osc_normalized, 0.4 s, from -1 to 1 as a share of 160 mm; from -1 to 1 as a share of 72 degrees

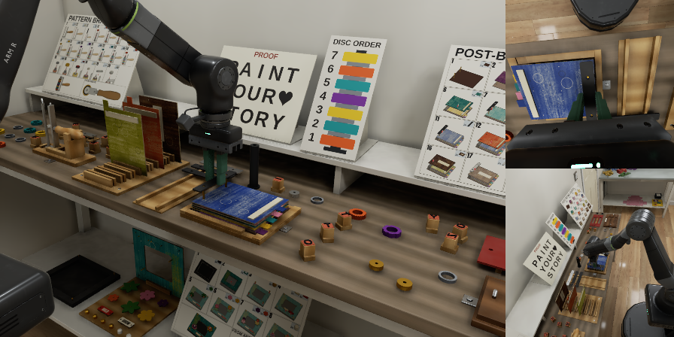R 539 -214 71, 0 0 -100, 9 100 0, 21. Base. Camera -243 -716 462, 82 43 -37, 47 -88 2

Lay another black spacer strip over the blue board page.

[0.000, 0.003, -0.015, 0.000, 0.000, 0.000, 1.00, 0.000, 0.000, 0.000]
